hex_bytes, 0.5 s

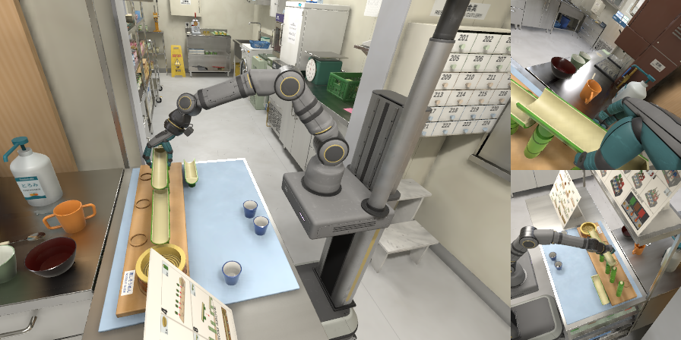R -282 470 743, 2 99 -15, -97 -2 -26, 39, tips 13 14 104, 18 65 105, 3 65 105. Base. Camera 651, 3 54 84, 100 -6 0

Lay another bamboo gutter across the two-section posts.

7FA80082B800800800B027E975F81780385F80D7FF83580D800800800
